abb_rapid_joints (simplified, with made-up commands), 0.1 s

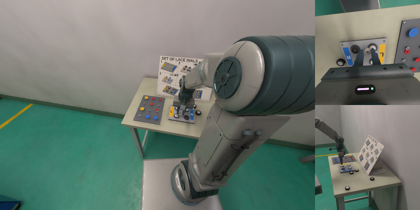R joints -5 3 -8 130 1 46 11, 401 -13 63, 0 0 -100, 24 97 0, 22. Torso joints 422. Base. Camera 2 147 582, 67 -3 -74, -4 -100 0
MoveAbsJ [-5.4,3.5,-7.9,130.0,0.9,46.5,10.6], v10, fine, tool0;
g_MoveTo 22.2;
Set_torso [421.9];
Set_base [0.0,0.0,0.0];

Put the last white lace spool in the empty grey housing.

MoveAbsJ [-1.7,4.0,-10.7,130.2,0.8,45.8,4.2], v300, fine, tool0;
g_MoveTo 18.1;
